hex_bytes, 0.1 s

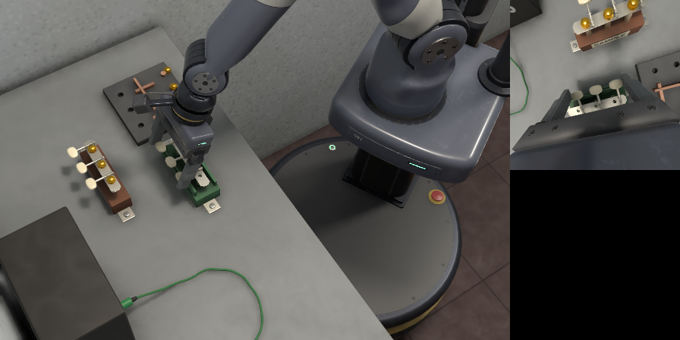R -110 1048 641, -31 93 -19, -52 0 86, 96. Camera 1116, 3 86 51, 100 -4 0

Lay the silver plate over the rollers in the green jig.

7F47F781B8008008002E2
